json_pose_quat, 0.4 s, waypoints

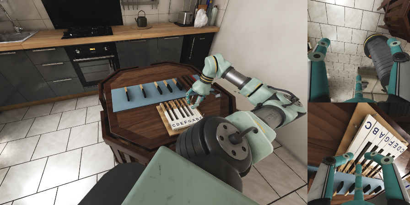R 159 -605 824, 13 16 -98, 60 77 21, 31, tips 0 -23 147, 21 12 147, -20 11 147. L 523 136 1081, 0 0 -100, 0 -100 0, 142, tips 0 82 147, 71 -41 147, -71 -41 147. Base. Head -56 43. Camera 69 -71 1297, 41 -61 -68, -83 -56 0
{"right": {"position": [0.159, -0.605, 0.824], "rotation": [0.034, 0.322, 0.941, 0.098], "gripper": 0.031, "thumb": [0.000, -0.023, 0.147], "index": [0.021, 0.012, 0.147], "middle": [-0.020, 0.011, 0.147]}, "left": {"position": [0.523, 0.136, 1.081], "rotation": [0.000, -1.000, 0.000, 0.000], "gripper": 0.142, "thumb": [0.000, 0.082, 0.147], "index": [0.071, -0.041, 0.147], "middle": [-0.071, -0.041, 0.147]}, "base": [0.000, 0.000, 0.000], "head": [-0.978, 0.749]}

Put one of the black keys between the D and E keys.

{"right": {"position": [0.261, -0.598, 0.832], "rotation": [0.030, 0.323, 0.941, 0.096], "gripper": 0.020, "thumb": [0.000, -0.018, 0.145], "index": [0.016, 0.009, 0.145], "middle": [-0.014, 0.008, 0.145]}, "left": {"position": [0.524, 0.137, 1.081]}, "head": [-0.963, 0.750]}
